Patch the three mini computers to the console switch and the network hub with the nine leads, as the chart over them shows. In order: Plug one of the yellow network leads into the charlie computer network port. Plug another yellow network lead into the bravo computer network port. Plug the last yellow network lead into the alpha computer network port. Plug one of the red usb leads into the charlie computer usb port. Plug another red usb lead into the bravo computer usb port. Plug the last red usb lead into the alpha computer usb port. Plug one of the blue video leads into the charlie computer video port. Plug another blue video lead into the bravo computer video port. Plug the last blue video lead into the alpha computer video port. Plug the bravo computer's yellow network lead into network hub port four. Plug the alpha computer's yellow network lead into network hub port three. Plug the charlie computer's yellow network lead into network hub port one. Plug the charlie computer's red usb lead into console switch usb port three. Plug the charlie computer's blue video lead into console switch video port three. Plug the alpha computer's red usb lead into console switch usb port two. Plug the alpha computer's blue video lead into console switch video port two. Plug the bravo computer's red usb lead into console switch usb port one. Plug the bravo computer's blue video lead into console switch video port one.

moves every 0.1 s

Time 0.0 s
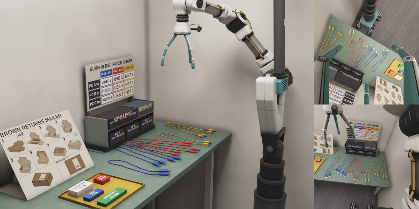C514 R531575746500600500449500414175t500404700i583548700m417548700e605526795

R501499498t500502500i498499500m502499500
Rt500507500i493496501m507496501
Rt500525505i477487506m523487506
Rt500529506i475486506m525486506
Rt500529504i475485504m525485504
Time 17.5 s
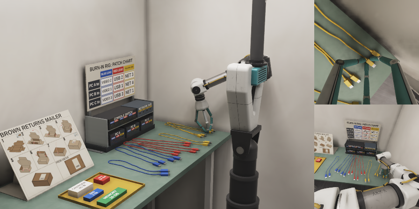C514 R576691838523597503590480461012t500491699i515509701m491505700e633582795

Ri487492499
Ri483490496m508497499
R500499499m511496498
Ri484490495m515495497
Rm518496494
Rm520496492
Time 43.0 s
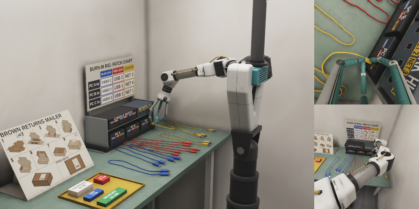C514 R495679847463593496417470547013t500489701i511511701m493490697e590586793

hold
hold
hold
Rt500494500i503501500m497516501
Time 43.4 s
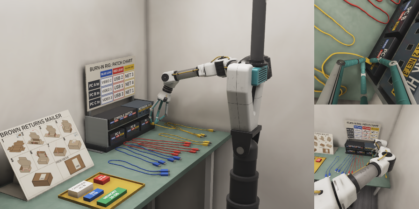C514 R495679847463593496417469547013t500490701i510512701m492491698e591586794

Rt500490499i504502500
Rt500487499i506504500
Rt500487501i505505501
Rt500490503i502505501
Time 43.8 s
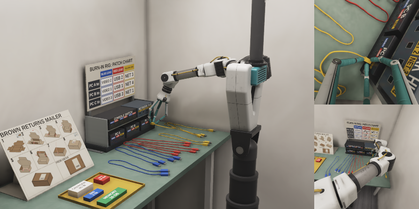C514 R494680848462593496418469548021t500482699i514513700m489507699e591586794

Rt500496503i500506502
Rt500505501i497506502
Rt500507500i494505502
Rt500507499i492503501
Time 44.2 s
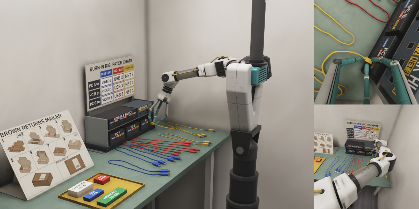C514 R495680848462593496418469548024t500480702i514516702m489507699e592586794

R499500498i490501499
Ri489498497
Ri488496495
Ri490495495
R500499498i492494495
R503495497i493493495
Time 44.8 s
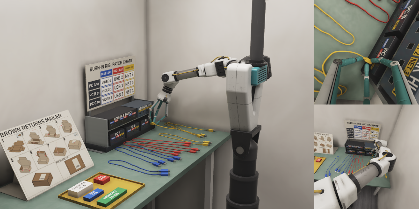C514 R495680847462593496418469547022t500481702i512515700m489507699e592586794

R507488494i493491495
R515474490500500500500i493491497e526484506
R525463484500496500500i498495501
R534460481501484499500t500502499i507502503
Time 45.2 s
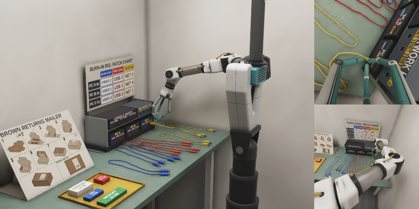C514 R500672844463593496417468545012t500486701i507506698m489507699e600581796

R539466480502469498500t500503499i509504502
R538476481503457497500i508503501
R535484483503451497500i505502500
R534490484503450497500e497496500
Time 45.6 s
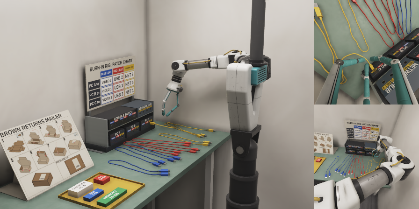C514 R514664838471594483405470499017t500488700i516510699m489507699e610578797

R533493484504450497500
R532494484505450498500i501500500
R532495484505450499500
R532497484504450500500
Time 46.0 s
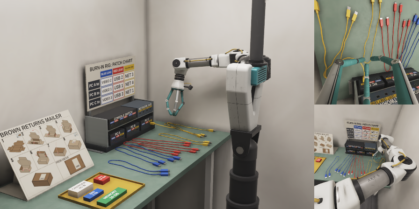C514 R526663832485596475421473445017t500488700i517510699m489507699e611577797

R533498484504450500500
R533499483504449501500e511497500
R533498483504450502500
R533498483504450503500
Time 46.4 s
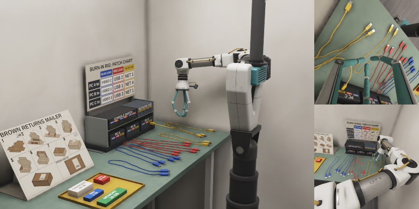C514 R538663827499597475467476409017t500488700i517510699m489507699e616576797

R533499482503450503500
R534501483503450503500
R533502483502450504500
R533503483501450504500
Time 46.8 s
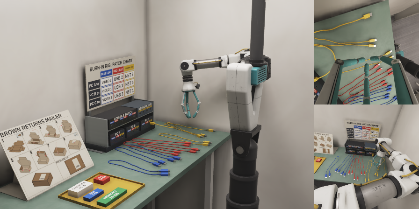C514 R550663822508598481525479405017t500488700i517510699m489507699e625576797

R533506482500450505500
R533512483500450504500
R531518484499452504500
R525525487499460503500
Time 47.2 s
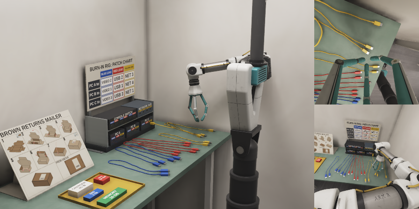C514 R561668817512598487574482435017t500488700i517510699m489507699e636577795

R518528490499470503500
R511526493499482502500e505501499
R506519496500491501500
R502510498
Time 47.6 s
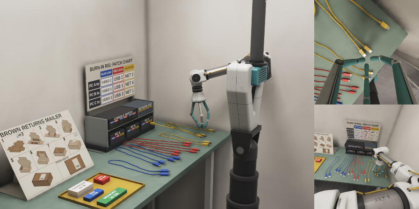C514 R565677816513598489587483453017t500488700i517510699m489507699e639578794

R500504498500499500500
hold
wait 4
R500499500
hold
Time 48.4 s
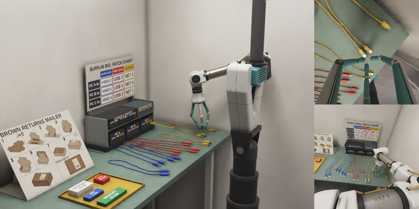C514 R565678816513598489587483453017t500488700i517510699m489507699e638578794

hold
hold
R500498498
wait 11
R500501503
